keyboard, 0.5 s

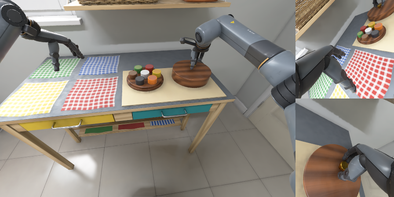R 257 348 622, 0 100 -1, 37 1 93, 43, tips 17 17 124, 26 77 125, 6 77 124, -13 40 67. L -332 248 469, 0 100 0, -42 0 -91, 96, tips 17 13 122, 29 -106 123, 6 -107 125, -18 -107 121. Base. Head 0 45. Camera 1220, 0 71 71, 100 0 0

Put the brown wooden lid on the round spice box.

R> f1 x11 thumb 0 2 0 index 0 -7 0 middle 0 -7 0 ring 0 0 2
